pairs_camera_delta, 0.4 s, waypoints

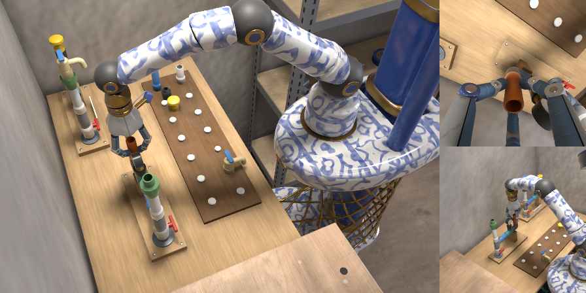R -233 2 1160, 3 62 79, 40 72 -57, 21, tips 0 -18 146, 16 10 146, -16 10 145. Base. Camera 1091, 0 -63 -78

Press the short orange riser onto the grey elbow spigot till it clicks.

position x=+0 y=+0 z=+2 grip=+8 thumb thumb_x=+0 thumb_y=-6 thumb_z=+0 index index_x=+5 index_y=+3 index_z=+0 middle middle_x=-5 middle_y=+3 middle_z=+0 | base forward=+0 left=+0 turn_left=+0.0
